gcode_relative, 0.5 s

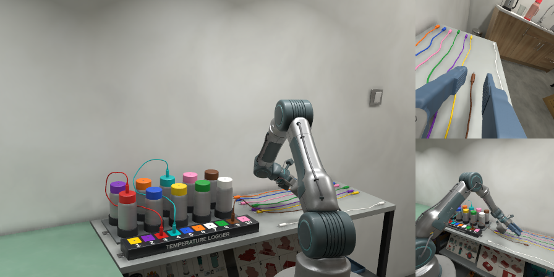R 430 -500 92, -36 -80 -47, -92 38 7, 36. Base. Camera -544 979 691, 72 -66 -22, -67 -74 3

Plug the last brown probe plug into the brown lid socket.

G91 G1 X-5.0 Y-35.4 Z-42.2 A-4.2 B1.3 C4.9 S36.2
